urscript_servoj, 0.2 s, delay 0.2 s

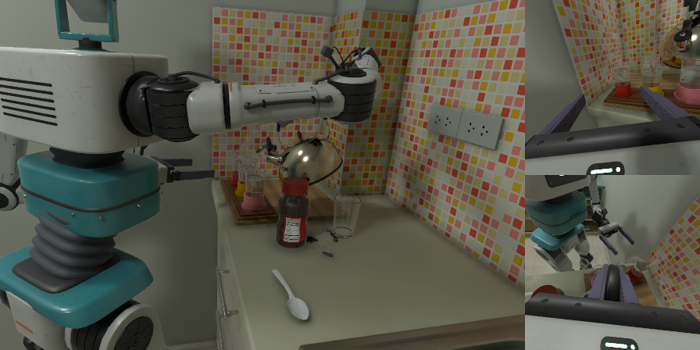R joints 99 55 -86 68 -37 102 -89, 466 -249 281, -26 73 -63, 92 38 6, 21. L joints -6 26 -49 131 133 42 55, 436 26 98, 92 -36 -13, -37 -93 -1, 128. Torso joints 386. Base. Camera -403 -654 437, 84 45 -32, 48 -87 5
servoj([1.7248, 0.9600, -1.5080, 1.1823, -0.6482, 1.7878, -1.5518]) # right
rq_move(213) # right
servoj([-0.1036, 0.4515, -0.8627, 2.2811, 2.3296, 0.7376, 0.9682]) # left
rq_move(0) # left
set_torso([0.386])
set_base([0.000, 0.000, 0.0000])

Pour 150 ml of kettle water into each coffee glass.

servoj([1.5856, 0.9782, -1.4915, 1.0745, -0.5203, 1.6462, -1.6177]) # right
rq_move(255) # right
servoj([-0.1014, 0.4546, -0.8661, 2.2835, 2.3277, 0.7412, 0.9717]) # left
